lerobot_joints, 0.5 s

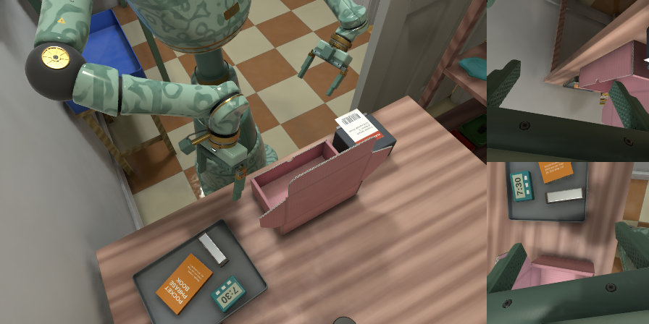R joints 69 55 -102 101 84 -96 0, 400 -371 251, 5 -36 -93, -100 6 -8, 110. L joints 15 25 -34 74 104 -82 109, 359 116 145, -9 -73 -67, 99 -17 4, 110. Torso joints 622. Base. Camera 727 -578 930, -39 35 -85, 77 64 -9
{"right_j1.pos": 69.2, "right_j2.pos": 54.6, "right_j3.pos": -101.9, "right_j4.pos": 101.1, "right_j5.pos": 84.4, "right_j6.pos": -96.2, "right_j7.pos": 0.2, "right_grip.pos": 100, "left_j1.pos": 15.5, "left_j2.pos": 24.9, "left_j3.pos": -33.8, "left_j4.pos": 73.6, "left_j5.pos": 103.5, "left_j6.pos": -81.9, "left_j7.pos": 108.7, "left_grip.pos": 100, "t1.pos": 621.9, "forward.pos": 0.0, "left.pos": 0.0, "turn_left.pos": 0.0}

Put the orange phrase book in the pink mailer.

{"right_j1.pos": 75.7, "right_j2.pos": 54.8, "right_j3.pos": -108.5, "right_j4.pos": 101.2, "right_j5.pos": 83.2, "right_j6.pos": -101.1, "right_j7.pos": -8.7, "right_grip.pos": 100, "left_j1.pos": 15.5, "left_j2.pos": 24.9, "left_j3.pos": -33.8, "left_j4.pos": 73.4, "left_j5.pos": 103.5, "left_j6.pos": -81.9, "left_j7.pos": 108.6, "left_grip.pos": 100, "t1.pos": 622.3, "forward.pos": 0.0, "left.pos": 0.0, "turn_left.pos": 0.0}
